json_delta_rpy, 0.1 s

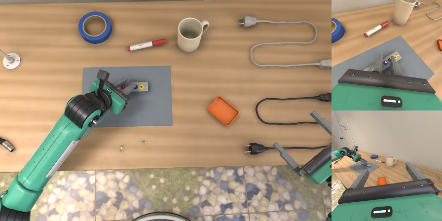R 535 -359 229, 80 59 -7, 60 -79 16, 110. L 734 81 49, 59 -50 -63, -65 -76 0, 22. Camera 406 -28 958, 25 -1 -97, -3 -100 0

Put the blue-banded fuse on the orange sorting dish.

{"left": {"position": {"x": -0.3, "y": 0.0, "z": -3.1}, "rotation": {"roll": 0.1, "pitch": 0.1, "yaw": 0.5}, "grip": 0.12}}
